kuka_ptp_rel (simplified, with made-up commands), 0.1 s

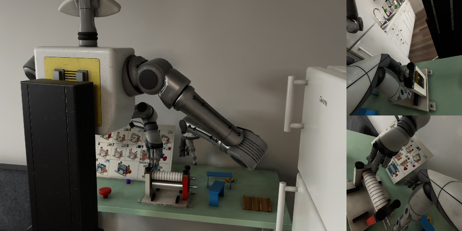R joints 7 55 -36 134 38 -61 15, 458 -223 187, 0 0 -100, 72 69 0, 104, tips 9 -10 133, 24 112 135, 7 112 135, -11 110 132. L joints 42 19 -57 103 79 -85 -59, 431 -61 151, 0 0 -100, 72 69 0, 30, tips 15 -27 134, 26 -74 136, 6 -74 135, -11 -43 71. Torso joints 924. Base. Camera -945 -721 707, 91 37 -21, 38 -93 1

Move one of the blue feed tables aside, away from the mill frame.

R: PTP_REL {A1 -0.44, A2 -0.03, A3 0.63, A4 -0.24, A5 0.35, A6 0.00, A7 1.11}
R: GRIP(92.0)
R: SET_thumb({thumb_x 0.0, thumb_y 2.9, thumb_z 0.0})
R: SET_index({index_x 0.0, index_y -3.0, index_z 0.0})
R: SET_middle({middle_x 0.0, middle_y -3.9, middle_z 0.0})
R: SET_ring({ring_x 0.0, ring_y -3.7, ring_z -0.1})
L: PTP_REL {A1 -0.37, A2 0.43, A3 -0.06, A4 0.86, A5 -0.13, A6 0.00, A7 0.31}
L: GRIP(35.1)
L: SET_index({index_x 0.0, index_y -1.0, index_z 0.0})
